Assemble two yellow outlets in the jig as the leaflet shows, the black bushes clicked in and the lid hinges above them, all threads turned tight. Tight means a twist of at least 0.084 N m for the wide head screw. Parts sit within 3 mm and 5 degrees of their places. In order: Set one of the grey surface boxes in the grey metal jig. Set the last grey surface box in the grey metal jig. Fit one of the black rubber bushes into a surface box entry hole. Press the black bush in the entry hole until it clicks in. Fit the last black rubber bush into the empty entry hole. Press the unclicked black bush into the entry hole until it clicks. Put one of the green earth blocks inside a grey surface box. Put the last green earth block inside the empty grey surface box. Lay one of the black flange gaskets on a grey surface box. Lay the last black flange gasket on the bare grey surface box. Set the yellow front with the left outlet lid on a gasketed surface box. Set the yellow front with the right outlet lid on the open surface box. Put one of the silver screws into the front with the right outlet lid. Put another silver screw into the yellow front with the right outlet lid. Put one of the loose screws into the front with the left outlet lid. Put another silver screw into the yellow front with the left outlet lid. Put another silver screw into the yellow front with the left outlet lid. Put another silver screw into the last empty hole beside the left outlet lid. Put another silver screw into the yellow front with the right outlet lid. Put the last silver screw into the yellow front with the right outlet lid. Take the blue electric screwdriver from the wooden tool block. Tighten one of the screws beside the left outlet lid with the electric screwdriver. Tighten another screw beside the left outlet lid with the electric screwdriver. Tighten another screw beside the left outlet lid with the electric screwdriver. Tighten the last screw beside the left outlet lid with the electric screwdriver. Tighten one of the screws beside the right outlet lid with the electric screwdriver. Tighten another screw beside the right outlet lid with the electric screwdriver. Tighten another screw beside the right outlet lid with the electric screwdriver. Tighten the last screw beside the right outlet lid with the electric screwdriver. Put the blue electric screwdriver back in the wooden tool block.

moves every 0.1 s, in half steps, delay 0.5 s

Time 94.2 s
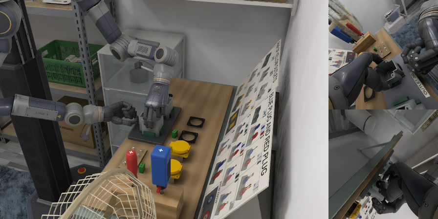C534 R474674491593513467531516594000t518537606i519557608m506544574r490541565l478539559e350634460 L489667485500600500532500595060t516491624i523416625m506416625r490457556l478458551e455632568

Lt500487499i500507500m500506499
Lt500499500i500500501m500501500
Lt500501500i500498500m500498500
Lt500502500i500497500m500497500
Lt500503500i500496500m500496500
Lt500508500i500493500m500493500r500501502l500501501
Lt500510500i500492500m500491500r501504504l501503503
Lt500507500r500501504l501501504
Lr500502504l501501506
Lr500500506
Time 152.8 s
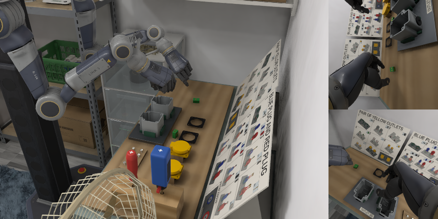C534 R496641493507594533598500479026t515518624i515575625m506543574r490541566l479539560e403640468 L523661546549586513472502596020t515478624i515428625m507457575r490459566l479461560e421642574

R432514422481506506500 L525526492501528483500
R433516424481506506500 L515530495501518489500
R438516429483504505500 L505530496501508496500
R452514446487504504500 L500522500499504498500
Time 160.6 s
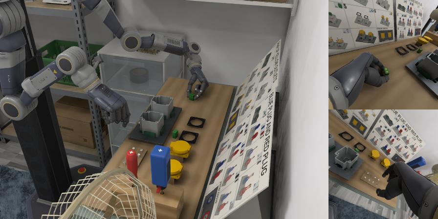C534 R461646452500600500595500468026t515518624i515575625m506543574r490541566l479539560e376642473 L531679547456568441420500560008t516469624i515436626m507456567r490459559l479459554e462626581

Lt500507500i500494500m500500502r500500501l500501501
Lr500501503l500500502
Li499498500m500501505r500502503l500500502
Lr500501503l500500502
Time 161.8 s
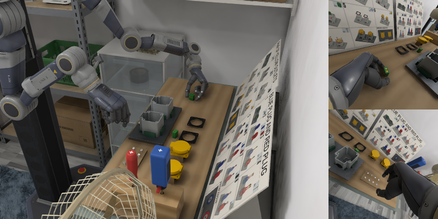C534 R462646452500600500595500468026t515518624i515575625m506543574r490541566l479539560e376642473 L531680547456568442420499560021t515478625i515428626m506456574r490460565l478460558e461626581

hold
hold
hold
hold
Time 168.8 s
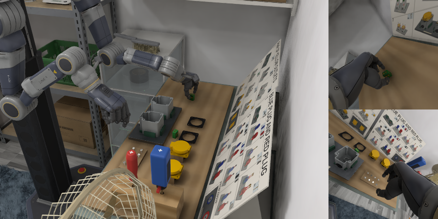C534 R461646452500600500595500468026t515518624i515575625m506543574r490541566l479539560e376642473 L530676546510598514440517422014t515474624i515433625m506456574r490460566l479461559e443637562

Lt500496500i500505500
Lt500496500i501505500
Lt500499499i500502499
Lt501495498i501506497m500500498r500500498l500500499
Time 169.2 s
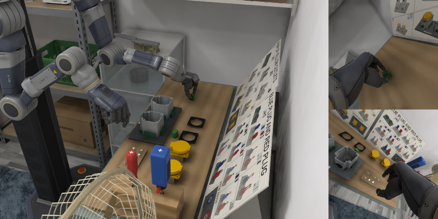C534 R461646452500600500595500468026t515518624i515575625m506543574r490541566l479539560e376642473 L530676546510598514440517422007t515470624i515438625m506456574r490460566l479461559e443637562

Lt501492498i501508497m500500497r500500497l501500497
Lm500500497
Lt501492498m500500497r500500497l501499497
Lm500500497r500500497
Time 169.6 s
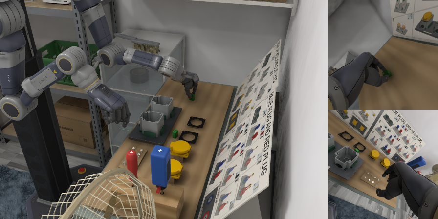C534 R461646452500600500595500468026t515518624i515575625m506543574r490541566l479539560e376642473 L530675546511598514440517422004t515467625i516441626m506456574r490460566l479461559e443637562

Lm500500497l500500498
Lm500500497r500500497l500500498
hold
Lm500500497r500500497l500499498
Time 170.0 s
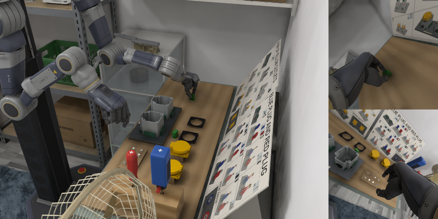C534 R461646452500600500595500468026t515518624i515575625m506543574r490541566l479539560e376642473 L530676546510598514440517422003t515467624i516442625m506456571r490460563l479461556e443637562

hold
Lm500500497r499499498l500499498
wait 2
L498478501m500499498r500499499l500499499
L495452497500504500500
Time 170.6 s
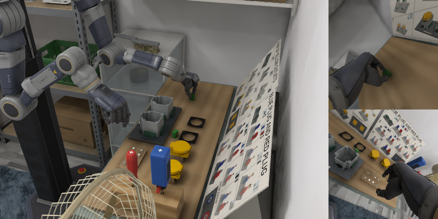C534 R461646452500600500595500468026t515518624i515575625m506543574r490541566l479539560e376642473 L530676546510598514440517422003t515467624i516442625m507456566r491460558l479459552e443637562

L486432490500514500500
L477422480500524500500r500498499
L471416475500528500500
L470418471500530500500
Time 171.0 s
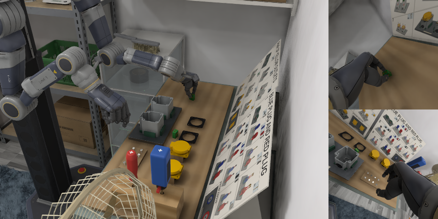C534 R462646452500600500595500468026t515518624i515575625m506543574r490541566l479539560e376642473 L530672546511598514440517422003t515467624i516442625m507455563r490459556l478458551e443637562

L468436470500534500500
L467454468500536500500
L467468468500536500500
L465480469501536502500
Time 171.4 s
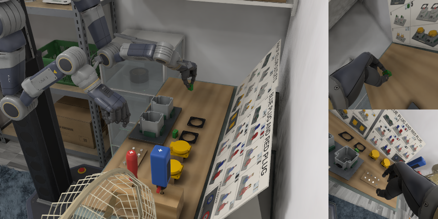C534 R461646452500600500595500468026t515518624i515575625m506543574r490541566l479539560e376642473 L525654541513598512427517434003t515467624i516442625m507455563r490457556l478458551e441638563

L465490469500536500500
L465498469498536501500
L467502468498536501500
L467502468500536500500
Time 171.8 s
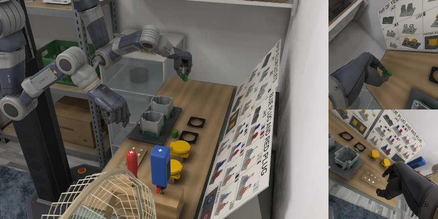C534 R461646452500600500595500468026t515518624i515575625m506543574r490541566l479539560e376642473 L519645534515598508413517454003t515467624i516442625m507455563r490457555l478458551e437639565

L465504469500536500500
L466508471500536500500
L466514471498536501500
L467516468498538501500
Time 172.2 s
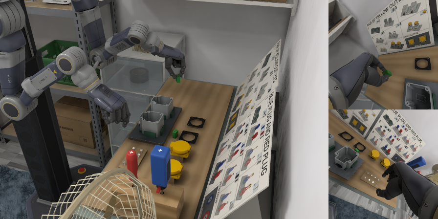C534 R461646452500600500595500468026t515518624i515575625m506543574r490541566l479539560e376642473 L511643526517599503403517483003t515467624i516442625m507455563r490457555l478458551e431641567

L467520468500536500500
L468526472500532500500
L480532481500522500500
L491532492500510500500
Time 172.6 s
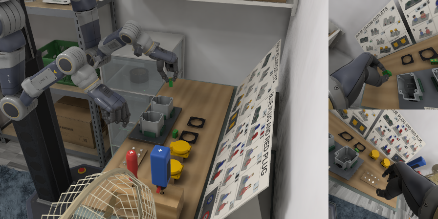C534 R461646452500600500595500468026t515518624i515575625m506543574r490541566l479539560e376642473 L504645520517599499402517507003t515467624i516442625m507455563r490457555l478458551e423642570

L496524499
L498514501498500499500
hold
L498502501500500500500
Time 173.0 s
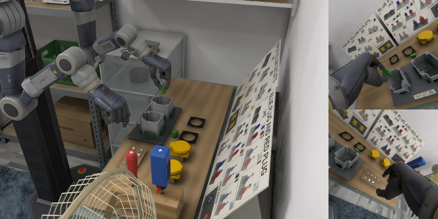C534 R461646452500600500595500468026t515518624i515575625m506543574r490541566l479539560e376642473 L498650514516599495406517530003t515467624i516442625m507455563r490457555l478458551e416642573

hold
L498502501
hold
hold
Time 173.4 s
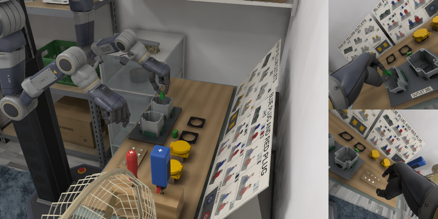C534 R462646452500600500595500468026t515518624i515575625m506543574r490541566l479539560e376642473 L498653513516599494407517531003t515467624i516442625m507455563r490457555l478458551e414642574

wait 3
L499520498511498501500
L501538498520496502500
L501546496519498500500
L499546496513500496500
L498542499509500495500
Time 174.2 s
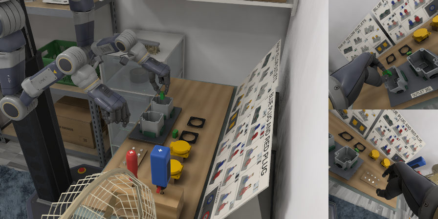C534 R461646452500600500595500468026t515518624i515575625m506543574r490541566l479539560e376642473 L498653513516599495407517531003t515467624i516442625m507455563r490457555l478458551e414642573

L496534499508500498500
L496522499506500498500
L498512501
hold
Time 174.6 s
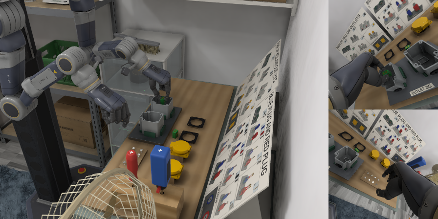C534 R462646452500600500595500468026t515518624i515575625m506543574r490541566l479539560e376642473 L498664513516598509406513532003t515467624i516442625m507455563r490457555l478458551e416642573

hold
hold
L498506501
L500510500500498500500
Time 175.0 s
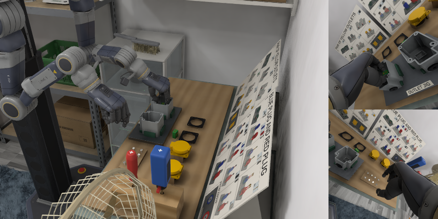C534 R461646452500600500595500468026t515518624i515575625m506543574r490541566l479539560e376642473 L498668513518598512406513532003t515467624i516442625m507455563r490457555l478458551e415642573

L499508502
L498506501
hold
L499502498
L499502496
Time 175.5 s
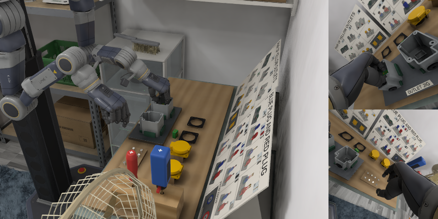C534 R461646452500600500595500468026t515518624i515575625m506543574r490541566l479539560e376642473 L498669513517598512406513532003t515467624i516442625m507455563r490457555l478458551e415642573

L494502495
L497502497
hold
L499504502498500501500t501495499i500504499m500500501r500500501l500500501
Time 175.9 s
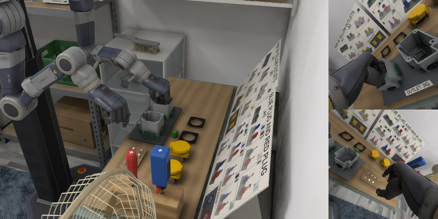C534 R461646452500600500595500468026t515518624i515575625m506543574r490541566l479539560e376642473 L498669513517598512406513531003t515467624i516442625m507455563r490457555l478458551e415642573

L497504505494500502500t501497499i500502499m500501502r500501502l501501502
L500504508487500504500m500501503r500501503l501501503
L503504510483500505500m500501503r500501503
L502502508485500505500m500500503l500501502
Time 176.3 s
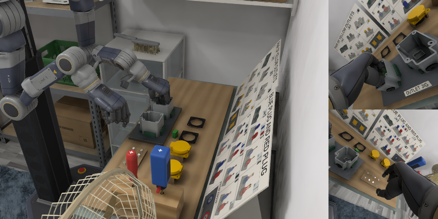C534 R461646452500600500595500468026t515518624i515575625m506543574r490541566l479539560e376642473 L498669512517598512406513531003t515467624i516442625m507455563r490457555l478458551e416642573

L500502506489500504500
L501502504492500502500
L501502502
hold
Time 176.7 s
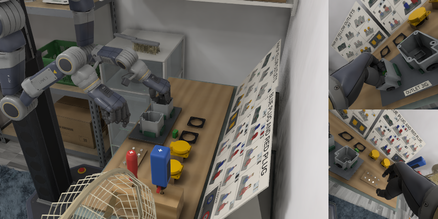C534 R461646452500600500595500468026t515518624i515575625m506543574r490541566l479539560e376642473 L498670513514599502406513530003t515467624i516441625m507456566r490458559l479459554e413642574

hold
Lt500498500i500502500
Lt499500500i500501500
Lt500502500i500499500
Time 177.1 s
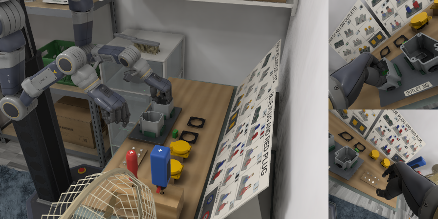C534 R461646452500600500595500468026t515518624i515575625m506543574r490541566l479539560e376642473 L499670513512599498405512530004t515467624i516441625m507456567r490458560l478460554e411642574

Lt500502500i500498500
hold
hold
Lt500502500i499497500
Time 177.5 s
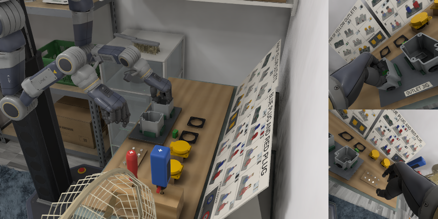C534 R461646452500600500595500468026t515518624i515575625m506543574r490541566l479539560e376642473 L499670513512599498405512530005t515468624i516441625m507456567r490458560l478460554e411642574

hold
Lt500503500i499496500
Li499495500
Lt500504500
Li499494501
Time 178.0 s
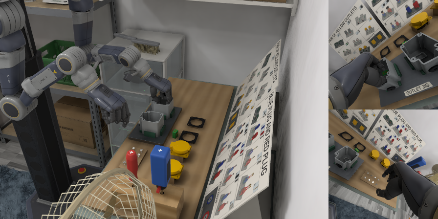C534 R461646452500600500595500468026t515518624i515575625m506543574r490541566l479539560e376642473 L499670513512599498405512530005t515468624i516441625m507456567r490458560l478460554e411642574

Lt501505500i499493501
Li499493501
L498502501t501506501i499492501
L498498501
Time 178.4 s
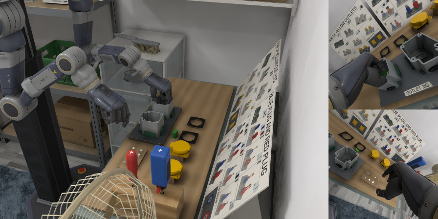C534 R461646452500600500595500468026t515518624i515575625m506543574r490541566l479539560e376642473 L499670513512599498405512530004t515468624i516442624m507456568r490458560l478460554e411642574

L498494501t500507501i499491502
L500494500
L500494500t499506501i498492502
hold
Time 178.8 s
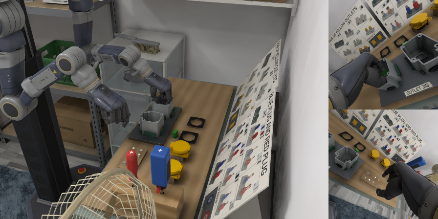C534 R461646452500600500595500468026t515518624i515575625m506543574r490541566l479539560e376642473 L499670513512599498405512530004t516467623i516441624m507456568r490458560l478460554e411642574

Li499494501
L501500502i499495500
Li499496500
Lt499502500
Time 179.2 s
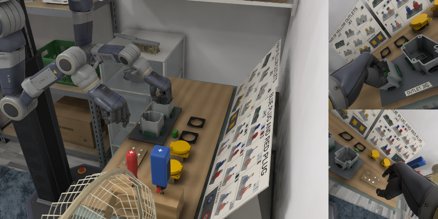C534 R461646452500600500595500468026t515518624i515575625m506543574r490541566l479539560e376642473 L498668513512599498405512530009t516470624i515437625m507456568r490458560l478460554e412642574

hold
Li499496501
L498502501t499501501m499501507r500502506l501501505
L498490501t499502501i499495501
L498470501r500501505
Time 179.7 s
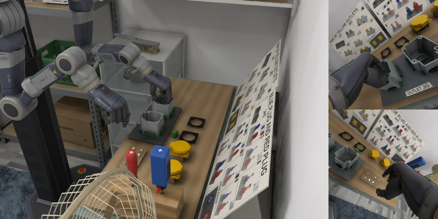C534 R461646452500600500595500468026t515518624i515575625m506543574r490541566l479539560e376642473 L499668513512599498405512530010t515471624i515437625m507456568r490458560l478460555e412642574

L500452500i500498500
L498446501
L501446489497502503500i500500499
L509448468490508507500
L520458448483512512500
L524476436478514517500e580490482
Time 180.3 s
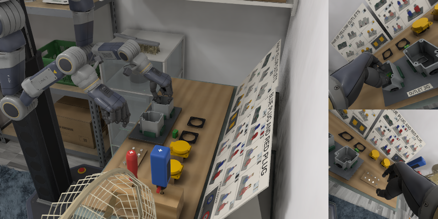C534 R462646452500600500595500468026t515518624i515575625m506543574r490541566l479539560e376642473 L499661514512599498405513530013t515473625i515433626m506457574r490460566l479461559e414642573

L527490431474516518500
L527504431475518520500
L525526432477516520500
L522554437478514517500
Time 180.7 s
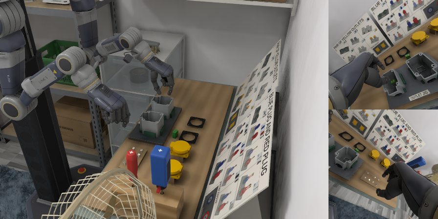C534 R461646452500600500595500468026t515518624i515575625m506543574r490541566l479539560e376642473 L501650507507599490406510534013t515473625i515433625m506457575r490460566l479461559e425642570

L517570447481512514500
L514572462486508510500
L510562478491504505500
L501548491494502502500
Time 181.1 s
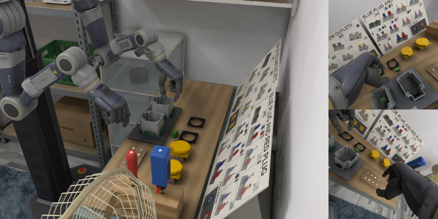C534 R462646452500600500595500468026t515518624i515575625m506543574r490541566l479539560e376642473 L507652488487595471411502546013t515473625i515433625m506457575r490460566l479461559e439639566

L498532499
L498518501
L498510501
hold
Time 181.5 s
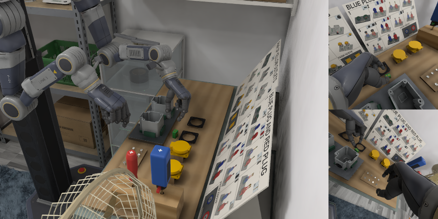C534 R462646452500600500595500468026t515518624i515575625m506543574r490541566l479539560e376642473 L510666481479591464414500551013t515473625i515433625m506457575r490460566l479461559e442638565

hold
hold
L502518499
L503534497
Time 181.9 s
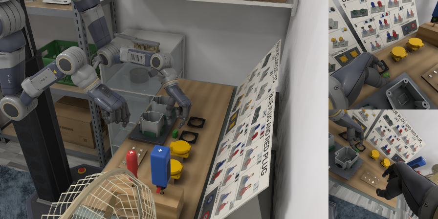C534 R461646452500600500595500468026t515518624i515575625m506543574r490541566l479539560e376642473 L509669480479591463414500551013t515473625i515433625m506457575r490460566l479461559e441638565

L501534498500502500500
L500528500
L501518502500500500500
hold
hold
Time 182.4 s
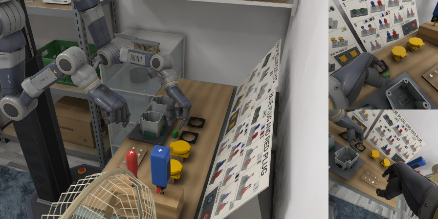C534 R461646452500600500595500468026t515518624i515575625m506543574r490541566l479539560e376642473 L510672480479591464414500551013t515473625i515433625m506457575r490460566l479461559e441638565

L498500501
Lt500494499i500503500
Lt500493499i501510500
hold
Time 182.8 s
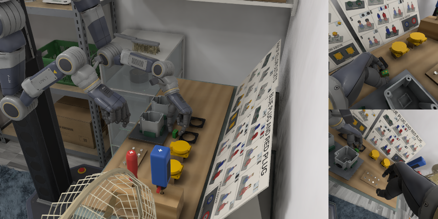C534 R461646452500600500595500468026t515518624i515575625m506543574r490541566l479539560e376642473 L510677480478591464414500551013t515473625i515433625m506457575r490460566l479461559e441638564

Lt500496500i500505500
Lt501501500
Lt501496499i501504499m500500498r500500499l500500499
Lt501495498i501505498m500500497r500500497l500500497
Lt500494498i501506498m500500497
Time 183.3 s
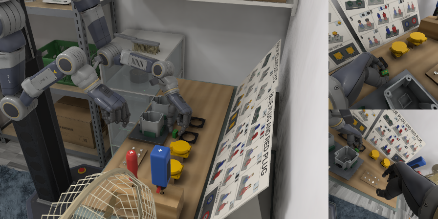C534 R461646452500600500595500468026t515518624i515575625m506543574r490541566l479539560e376642473 L510677480478591464414500551005t515468624i516439626m506457574r490460566l479461559e441638564

Lm500500497r500500497
Lm500500497r500500497l500500498
Lm500500497l500499498
L498498501m500500497r500499498
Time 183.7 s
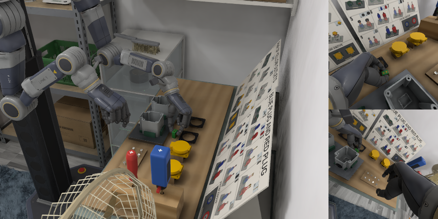C534 R461646452500600500595500468026t515518624i515575625m506543574r490541566l479539560e376642473 L510677480478591464414500551003t515467624i516442625m506456573r490460565l479461558e441638564

L498484501
L499468502
L501460504t501495499m500500499r499499499l500500499
L504458511
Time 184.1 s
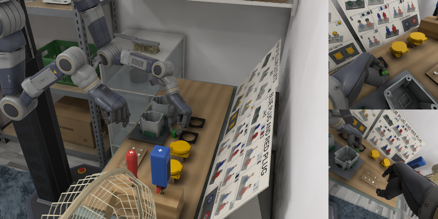C534 R461646452500600500595500468026t515518624i515575625m506543574r490541566l479539560e376642473 L510677480478591464414500551003t515467624i516442625m506456570r490460561l479461556e441638564

L511464543
L520472573
L523480589
L526484592
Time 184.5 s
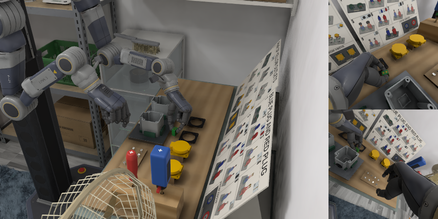C534 R461646452500600500595500468026t515518624i515575625m506543574r490541566l479539560e376642473 L510672480478591464414500551003t515467624i516442625m506456567r490459560l478460555e441638564

L527492594
L527500594
L527502594
L525504595
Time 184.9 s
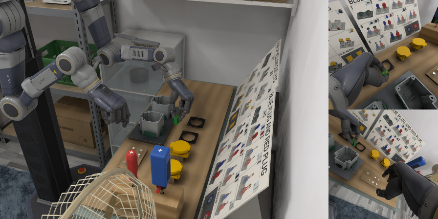C534 R461646452500600500595500468026t515518624i515575625m506543574r490541566l479539560e376642473 L514664494479591464414500551003t515467624i516442625m506456567r490458559l478460554e440638568

L526514592
L526526590
L523532581
L519536568
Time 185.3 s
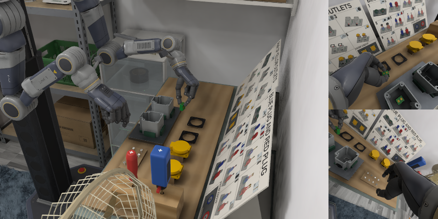C534 R461646452500600500595500468026t515518624i515575625m506543574r490541566l479539560e376642473 L521662515478591464414500551003t515467624i516442625m506456567r490458559l478460554e439639572

L512536545
L505534524
L500532508
L498528501
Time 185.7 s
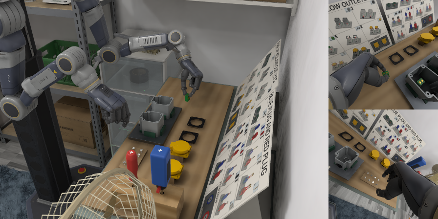C534 R462646452500600500595500468026t515518624i515575625m506543574r490541566l479539560e376642473 L526666533478590463414500551003t515467624i516442625m506456567r490458559l478460554e441638575

L498518499
hold
hold
hold
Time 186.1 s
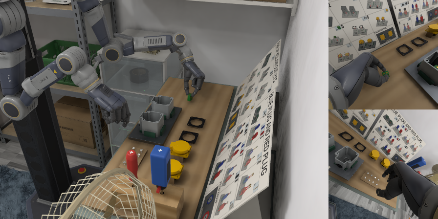C534 R462646452500600500595500468026t515518624i515575625m506543574r490541566l479539560e376642473 L529674541478591464414500551003t515467624i516442625m506456567r490458559l478460554e442638576

Lt499497500i500502500
Lt499500500i500499500
Lt500501500i500498500
Lt500503500i500497500
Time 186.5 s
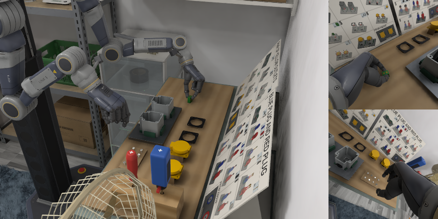C534 R461646452500600500595500468026t515518624i515575625m506543574r490541566l479539560e376642473 L529676541479591464414500551003t516467624i516443625m506456567r490458559l478460554e442638576

Lt500504500i499496500
Lt500505500i499494500m500500502r500500502l500500501
Lt500503500i499494500m500501503r500502503l500501503
Lm500501504r500502503l501501504
Lm500501504r500501503l501501504
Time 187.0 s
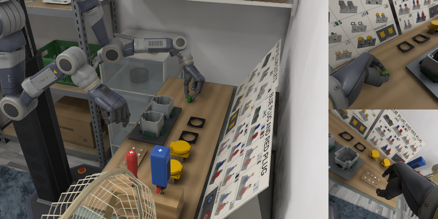C534 R462646452500600500595500468026t515518624i515575625m506543574r490541566l479539560e376642473 L529677541478591464414500551005t515469624i516441625m506456567r490458559l478460554e442638576

Li500499500m500500502l501500502
Lm500500502r500500502l500500502
Lm500499502r500500502
hold
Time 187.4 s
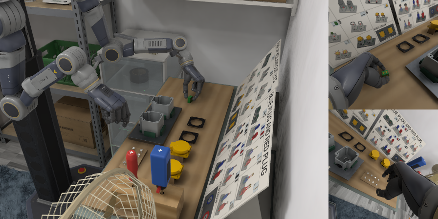C534 R461646452500600500595500468026t515518624i515575625m506543574r490541566l479539560e376642473 L528677541478591464414500551013t515473624i515435625m506457569r490460562l478460556e442638576

hold
R483498484 L498486501t500502500i500498500
R469494466 L498468501l501500500
R456492451 L500460500
R450492446 L498462499501498498500
R459494456 L497468497509498489500
